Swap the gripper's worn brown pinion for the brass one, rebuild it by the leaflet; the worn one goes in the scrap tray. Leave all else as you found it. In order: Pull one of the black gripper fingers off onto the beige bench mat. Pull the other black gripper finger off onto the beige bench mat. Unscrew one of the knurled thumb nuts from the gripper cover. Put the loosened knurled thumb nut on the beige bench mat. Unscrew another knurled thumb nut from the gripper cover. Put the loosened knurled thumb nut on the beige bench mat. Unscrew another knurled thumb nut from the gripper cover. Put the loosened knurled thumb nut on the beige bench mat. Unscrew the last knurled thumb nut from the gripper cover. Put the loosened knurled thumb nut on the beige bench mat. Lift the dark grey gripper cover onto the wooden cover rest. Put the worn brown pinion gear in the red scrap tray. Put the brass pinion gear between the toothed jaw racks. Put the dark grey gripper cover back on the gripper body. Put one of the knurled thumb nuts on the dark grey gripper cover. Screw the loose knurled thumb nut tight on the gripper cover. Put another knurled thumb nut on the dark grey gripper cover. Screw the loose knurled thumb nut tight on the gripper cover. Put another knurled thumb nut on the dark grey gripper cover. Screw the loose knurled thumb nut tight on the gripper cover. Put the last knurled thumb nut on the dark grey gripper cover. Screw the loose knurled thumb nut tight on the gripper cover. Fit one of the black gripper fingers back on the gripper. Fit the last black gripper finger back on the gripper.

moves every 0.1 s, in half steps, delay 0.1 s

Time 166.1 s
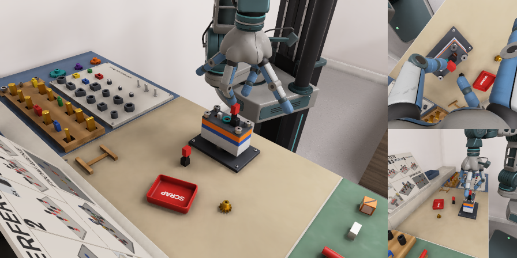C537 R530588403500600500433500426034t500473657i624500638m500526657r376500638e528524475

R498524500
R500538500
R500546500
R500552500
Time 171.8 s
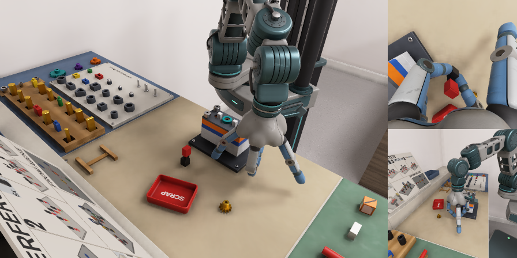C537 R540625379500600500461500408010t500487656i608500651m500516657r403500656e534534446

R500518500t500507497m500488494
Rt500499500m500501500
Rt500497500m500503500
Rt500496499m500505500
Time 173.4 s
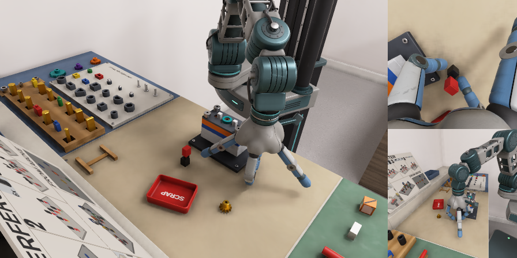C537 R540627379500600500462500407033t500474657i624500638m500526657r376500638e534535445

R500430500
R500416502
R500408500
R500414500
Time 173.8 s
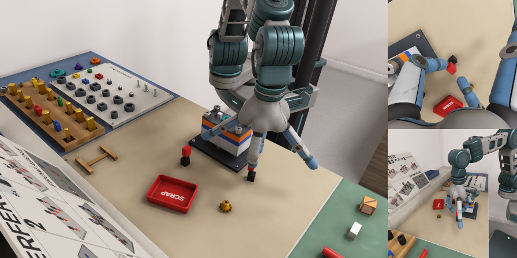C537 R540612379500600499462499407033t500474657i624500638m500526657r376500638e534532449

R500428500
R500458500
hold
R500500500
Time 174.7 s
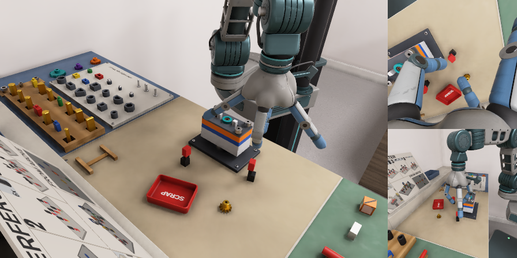C537 R540599379500600500462500407039t500471658i623500639m500529658r377500639e535530451

Rt500448496i475500515m500555496r526500515
Rt500464493i481500509m500539493
Ri490500504
Rm500508498r504500502
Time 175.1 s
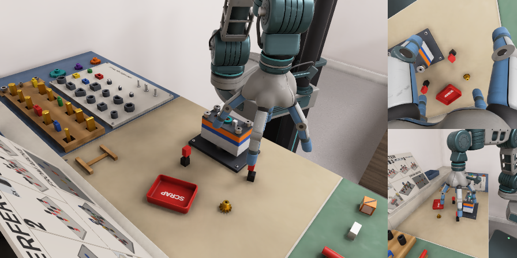C537 R540599379500600500462500407154t500412659i598500656m500585660r403500656e535530451

hold
R498500500500504500500t500506500i493500501m500494500r507500501
R496500504500524500500t500512500i487500500m500488500r512500500
R495500510500548498500t500512500i488500500m500489500r511500500
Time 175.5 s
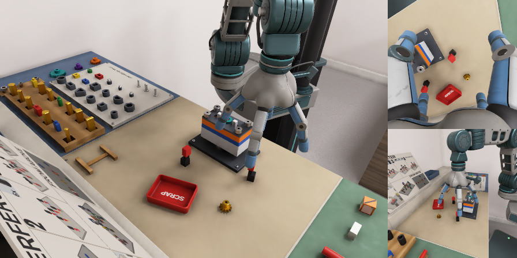C537 R540599379500600500462500407160t500407657i594500657m500593658r407500657e535530451

R493498515500560498500t500511499i489500499m500489499r510500499
R493498515500562500500t500511500i489500500m500489500r511500500
R493498513502562500500t500512500i488500500m500489500r511500500
R493498513502560500500t500512500i488500500m500488500r512500500
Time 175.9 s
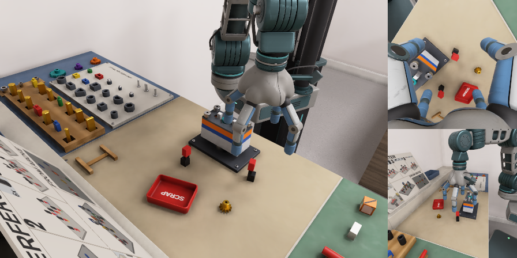C537 R539599381500600500429500430133t500424657i577500657m500577658r422500658e534529453

R493498513500560500500t500512500i488500500m500489500r511500500
R493500515500562500500t500512500i488500500m500489500r511500500e493496515
R493498515500562500500t500512500i488500500m500489500r511500500
R491500515500560500500t500512500i488500500m500489500r511500500
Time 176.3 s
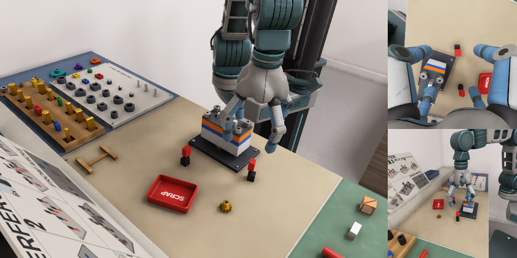C537 R537599384500600500405500469104t500440658i563500658m500563658r436500658e534528456

R493500513500560500500t500512500i488500500m500488500r512500500
R493498513500562500500t500512500i488500500m500488500r512500500
R493498513500562500500t500512500i488500500m500488500r512500500
R493500515500562500500t500512500i488500500m500487500r512500500
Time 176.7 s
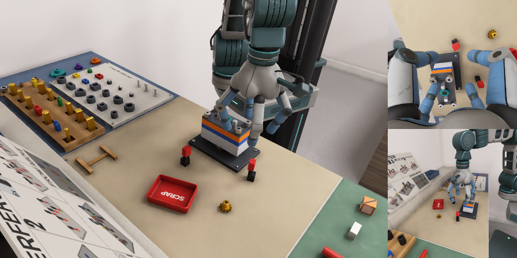C537 R536599387500600500401500513075t500455658i548500658m500550658r450500658e534527459

R493500515502560500500t500512500i487500500m500487500r513500500
R493500513502560500500t500513500i487500500m500487500r513500500
R493500513500562500500t500513500i487500500m500487500r513500500
R493500515500562500500t500513500i487500500m500487500r513500500
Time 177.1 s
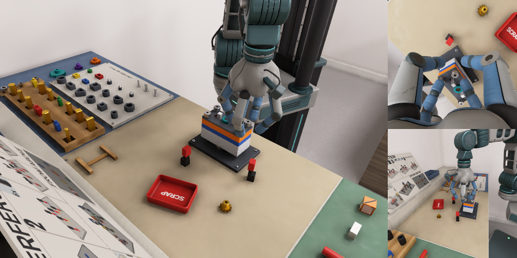C537 R534599390501600500417500555044t500471658i533500658m500535658r464500658e534526461

R493500513500562500500t500506500i487500500m500487500r513500500
R493502513500562502500t500505500i494500500m500494500r512500500
R493502513500560502500i494500499m500493499r506500499
R493502515500558500500t500503499i496500498m500495498r504500498
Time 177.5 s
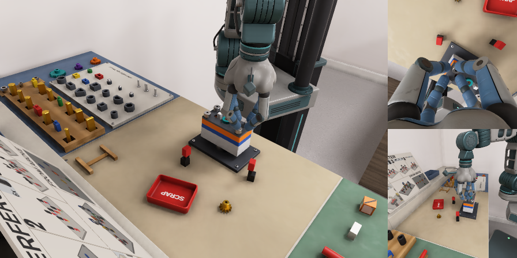C537 R533599392500600500450500587019t500482658i519500658m500520658r480500658e535525464

R493506513502558500500t500500499i497500500m500496500r502500500
R495508508502552500500
R498510504500536500500t500499500e514498501
R498510502500518500500e520498499
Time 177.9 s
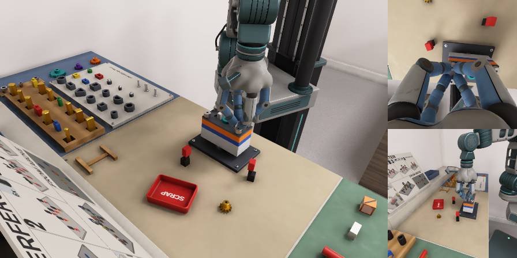C537 R531600395500600500490500599013t500484657i516500657m500516658r483500658e537524466

R500508502500506500500e516500497
Re506500500
R500500500
hold
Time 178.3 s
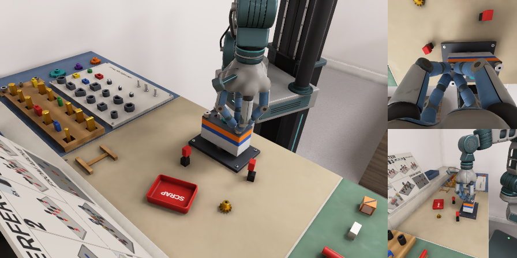C537 R531602395501600500498500600013t500484657i516500658m500516658r484500658e540524466

Rt500504501i494500500m500494500r506500500
hold
R500502500500500502500t500505500i494500500m500494500r506500500
R500512500t500506499i494500499m500493499r507500499
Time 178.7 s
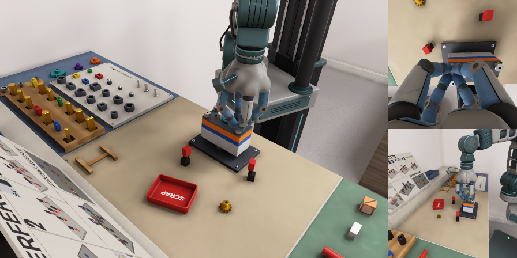C537 R531602395501600500498500600007t500486658i512500658m500512658r487500658e540524465

R502522500500492500500t500507499i494500499
R500516500500450500500t500503499i496500498m500495498r505500498
R500512500500404500500t500510495i484500492m500484492r516500492
R500512500500382500500t500522486i468500478m500467478r532500478
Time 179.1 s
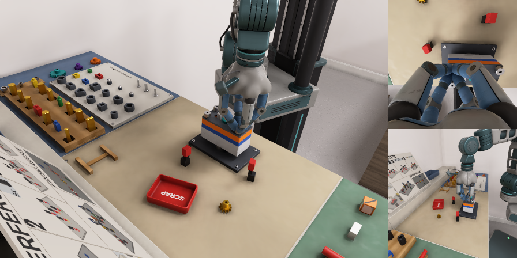C537 R531603395500600500484500599003t500489659i511500659m500511659r489500659e539524465

R500512500502378498500t500531478i456500463m500455462r545500462
R500512498502376498500t500531476i455500460m500454459r545500459
R500512498502376500500r545500460
R500512498500376500500t500530478m500455460
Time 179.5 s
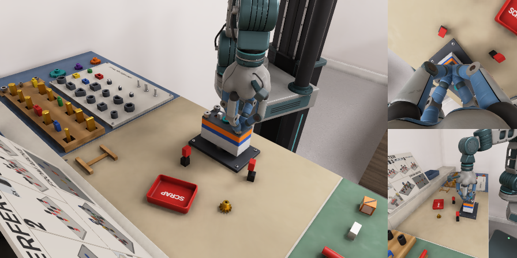C537 R531603395500600500414500552000t500491657i509500658m500509658r491500658e536524465

R500512498500376498500
R500512498502376498500
R502512498502376500500
R502512498502376500500
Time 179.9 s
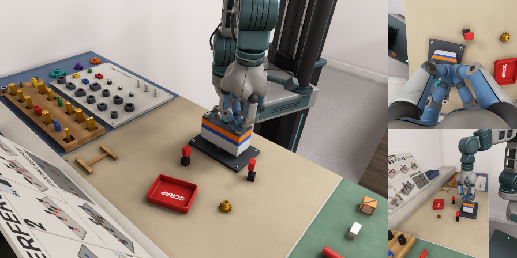C537 R531603395500600500406500465000t500491657i509500658m500509658r491500658e533525466

R500512498502374498500
R500512498502374498500
R502512498500376498500
R502512498500376500500
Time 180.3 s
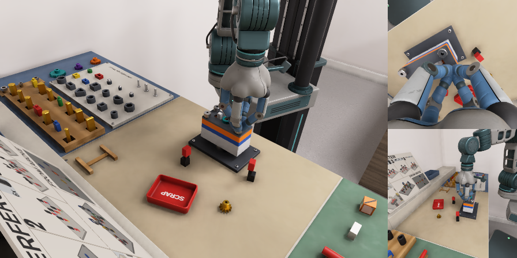C537 R531603395500600500469500405000t500491657i509500658m500509658r491500658e530525466

R502512498502376500500
R502512498502376500500
R502512500502376500500
R502512500500376500500
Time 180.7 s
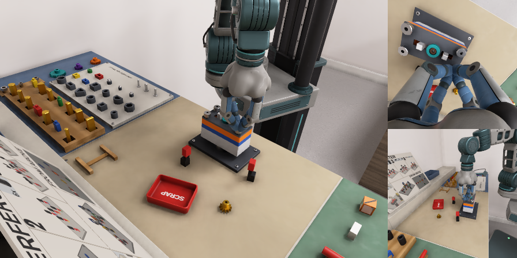C537 R531603395500600500545500411000t500491657i509500658m500509658r491500658e528526466

R502512500502376500500
R502512500502376500500
R502512500502376500500
R502512500500376500500
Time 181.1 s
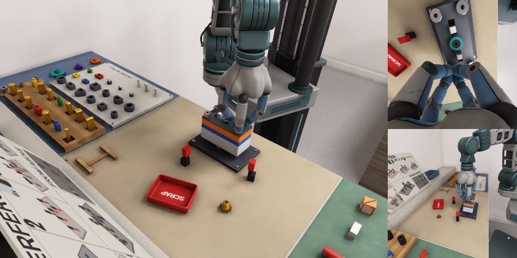C537 R531603395500600500600500491000t500491657i509500658m500509658r491500658e527527466

R502512500500376500500
R502512500500376500500
R502512500502384500500
R502512500500424500500
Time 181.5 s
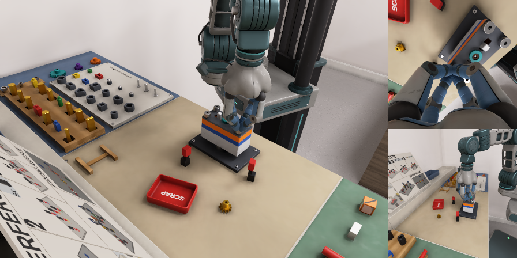C537 R531603395500600500570500572000t500491657i509500658m500509658r491500658e526527466

R502512500500470500500
hold
hold
R500496500500550500500
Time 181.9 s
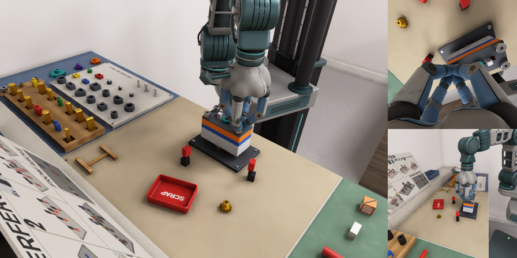C537 R531603395500600500542500591000t500491657i509500658m500509658r491500658e525528466

R500482500500600500500
R502480500500620500500
R500490500500622500500r544500460
R500500500500622500500
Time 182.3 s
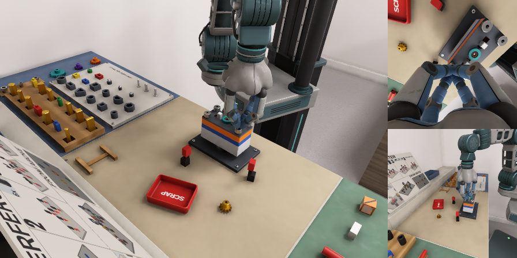C537 R532601395500600500584500554000t500491657i509500658m500509658r491500658e526527467

R500502500500622500500
R500500500500622500500
R498500500500624500500
R500502500502624500500
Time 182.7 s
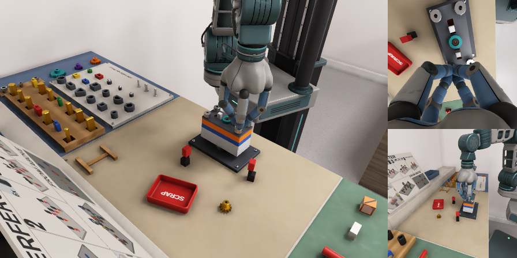C537 R532601395500600500595500468000t500491657i509500658m500509658r491500658e528526467

R500502500500622500500t500524482i462500469m500462468r538500468e502500498
R500502500500622500500t500519487i469500477m500469476r531500476
R498500502500622500500t500513491i478500485m500477484r523500484
R500500500500622500500t500507495i486500491m500486491r514500491
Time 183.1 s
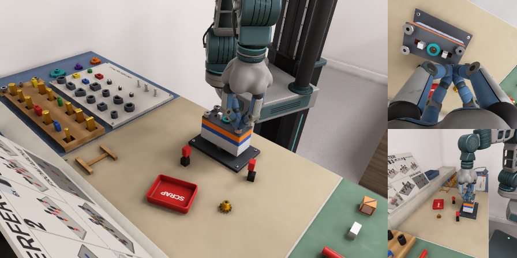C537 R531601395500600500533500406000t500491657i509500658m500509658r491500658e529526466

R500502500500622500500t500501499i495500497m500495497r505500497
R500500500500622500500i495500497r505500497
R500500500500622500500i495500497
R500502500500622500500
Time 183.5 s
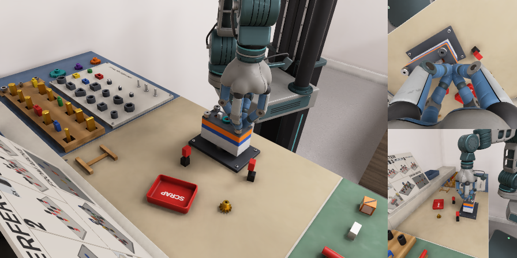C537 R531601395500600500447500415003t500489657i511500658m500511659r489500658e531525466

R500502500500622500500m500494496
R500500500500622500500r506500497
R500500500500622502500
R500500500500622502500m500494497
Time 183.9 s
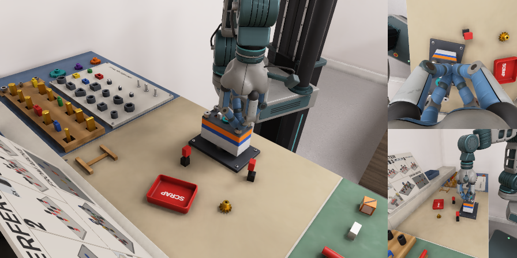C537 R531601395500600500401500488003t500489657i511500658m500511658r489500658e534525466

R500500500500622500500t500501500i498500499m500498499r501500499
R500500500498622500500e510498501
R500502502500622502500r502500499
R500502502500622502500t500502499i498500499m500498499
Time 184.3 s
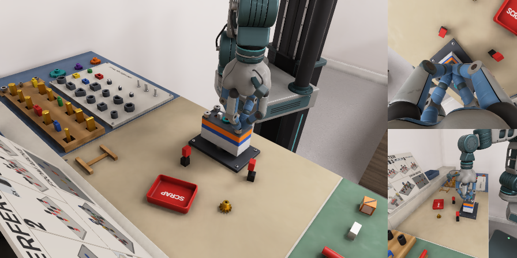C537 R531601395500600500429500570004t500488658i512500658m500512658r488500658e537524466

R502502500500614500500
R500510500500572500500
R500518500500520500500t500499499i499500498m500499498r501500498
R500516500500456500500t500500498i497500497m500497497r503500497
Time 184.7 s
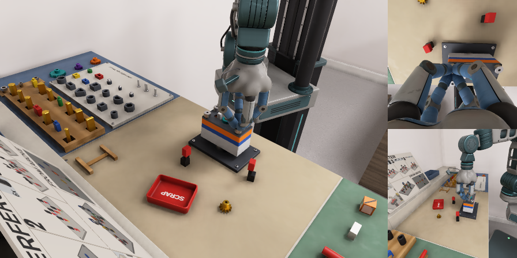C537 R531602395500600500496500600004t500488658i512500658m500512658r488500659e540524465

R500506500500404500500t500501498
R500504500500380500500t500504498i493500496m500493496r507500496
R500504500500376500500t500505498i492500496m500492496r508500496
R500504500500374500500t500506498i490500496m500490496r510500495
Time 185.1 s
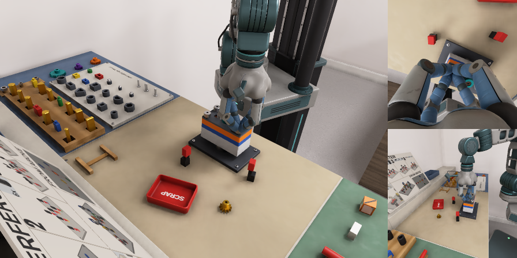C537 R531604395500600500445500584004t500488656i511500657m500512657r488500657e538524465

R500504500500374498500t500506498i489500495m500489495r511500495
R500504500500376498500t500507497i488500494m500488494r512500494
R500504498500376500500t500508496i487500493m500487493r514500493
R500506498500374500500t500509496i485500492m500485492r515500492
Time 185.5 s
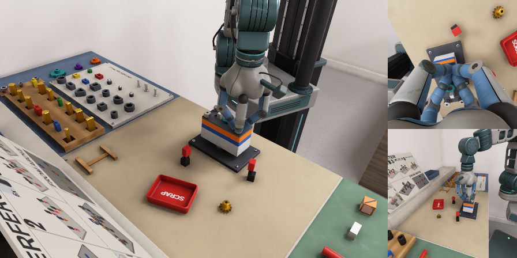C537 R531604395500600500400500510002t500489656i511500657m500511657r489500657e534524466

R500506500502374500500i484500492m500484492r516500492
R500506500502374500500t500510495i483500491m500483491r517500491
R500506500502376500500t500511494i482500490m500482490r519500490
R500506500500376498500t500512494i481500489m500481489r520500489
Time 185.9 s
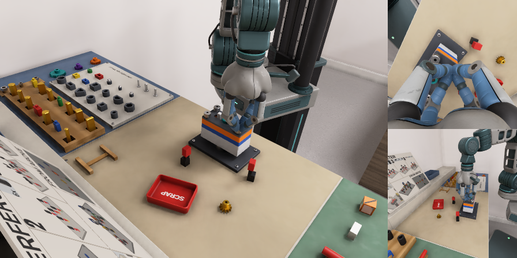C537 R531604395499600500431500428001t500490657i510500657m500510657r490500657e532525466

R500506500500376498500t500512493i480500488m500480488r521500488
R502506500500374500500t500513493i479500487m500479487r522500487
R502506498502374500500t500514492i478500486m500478486r523500485
R502506498502374500500i477500485m500476485r524500484
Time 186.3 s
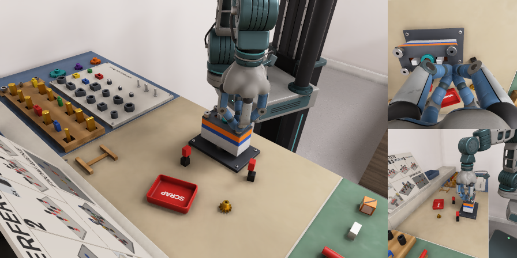C537 R531603395500600499513499401001t500490656i510500657m500510657r490500657e529525466

R502506500500376500500t500515491i476500484m500476484r525500484
R500506500500376500500t500516491i475500484m500475484r526500483
R500506500500374500500t500516490i474500482m500474482r527500482
R500506500500374500500t500517489i473500481m500473481r528500481
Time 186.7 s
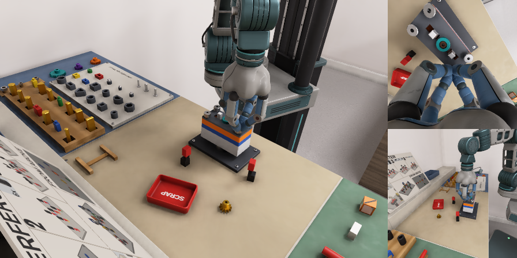C537 R531603395500600500585500448000t500490656i510500657m500510657r491500657e528526466

R500506500500376500500t500518489i472500480m500472480r529500480
R500506500500376500500i471500480m500471480r529500479
R500506500500376500500t500519488i470500479m500470479r530500478
R500506500500374500500t500520487i469500477m500469477r531500477
